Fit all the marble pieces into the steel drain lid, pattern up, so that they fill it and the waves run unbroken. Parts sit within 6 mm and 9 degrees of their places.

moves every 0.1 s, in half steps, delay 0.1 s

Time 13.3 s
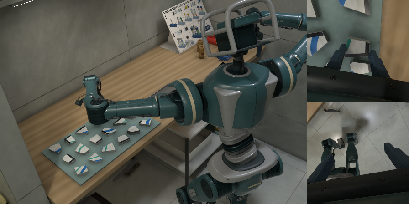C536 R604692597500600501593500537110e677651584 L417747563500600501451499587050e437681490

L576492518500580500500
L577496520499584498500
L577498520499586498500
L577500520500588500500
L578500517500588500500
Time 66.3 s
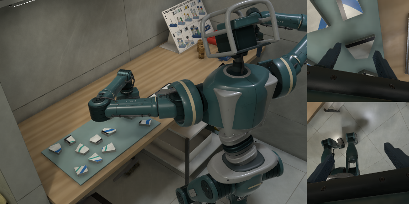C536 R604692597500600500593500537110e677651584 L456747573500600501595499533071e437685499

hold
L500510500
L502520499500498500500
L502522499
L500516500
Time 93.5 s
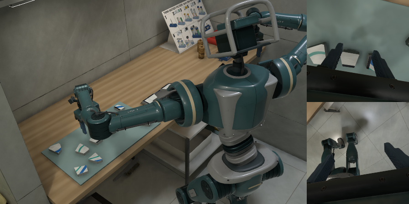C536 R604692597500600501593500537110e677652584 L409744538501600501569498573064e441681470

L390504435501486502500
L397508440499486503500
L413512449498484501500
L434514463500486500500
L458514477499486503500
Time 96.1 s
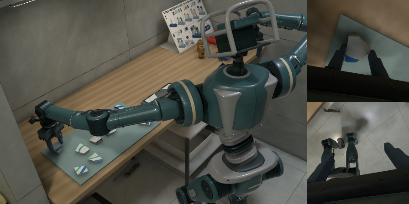C536 R604692597500600501593500537110e677652584 L375749518500600501550499587048e439685479

L543476529500494500500
L563486545500494500504
L581492556500496500500
L593496566499496498500
L599498569501494497500
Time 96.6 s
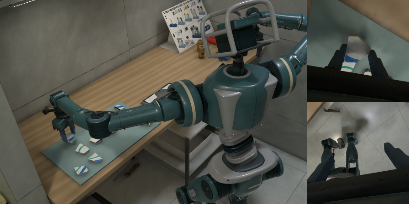C536 R604692597500600501593500537110e677652584 L391744530499600501546499589048e440682473

L600500571501494497500
L599500569500494500500
L600500571500494500500
L600500571501494497500
L598500572501496497500
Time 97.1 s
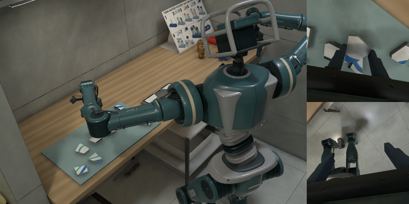C536 R604692597500600501593500537110e677652584 L419744549500600501541499591048e440683475

L597500570500496500500
L597500570500494500500e490512558
L597500570500494500500
L599498569499494498500
L599500569499494498500
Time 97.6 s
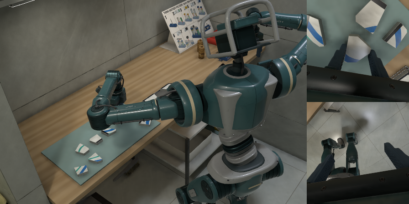C536 R604692597500600501593500537110e677652584 L446744568500600501536499593048e437687490

L599500569502494499500
L599500569502496499500
L597500570500496500500
L597502570500494500500e529510600
L596506568500494500500
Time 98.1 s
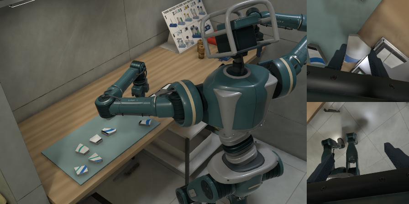C536 R604692597500600501593500537110e677652584 L474744587501600500531500595048e441693516

L585508561502496499500
L572512549502496499500
L550512534502494499500
L529510520500494500500
L512506509
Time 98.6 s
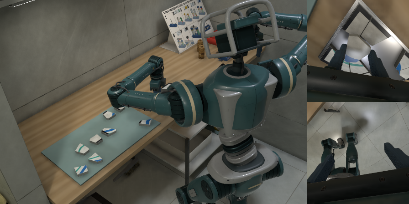C536 R604692597500600501593500537110e677652584 L493747600501600500526499597048e450696536

hold
hold
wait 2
L502502499
L502506499
L502514499
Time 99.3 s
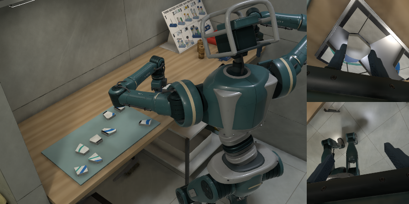C536 R604692597500600501593500537110e677652584 L494747601501600500525499597048e452697538

L500520500
L498518501500498500500
L499510503
L499506503
L500504500
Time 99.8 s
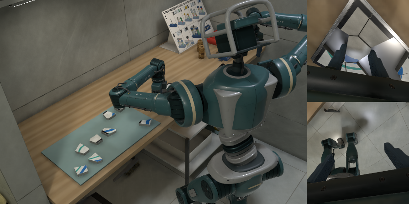C536 R604692597500600501593500537110e677652584 L494751601501600500524499597048e452698538

L500502500
hold
hold
L500500500500498500519
hold
hold
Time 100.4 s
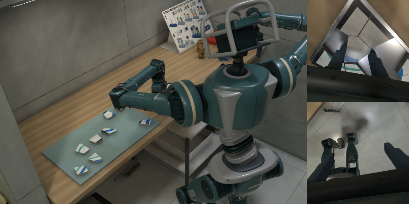C536 R604692597500600501593500537110e677652584 L494752601501600500524499597050e452699538

hold
L500498500
L500490500
L497478499500502500500
L488472495500512500500
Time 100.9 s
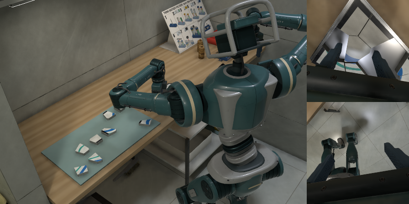C536 R604692597500600501593500537110e677652584 L494751601501600500524499597067e452698538

L475470488500524500500
L450474479500546500500
L428482473500568500500
L414492467499576498500
L407496464500578500500
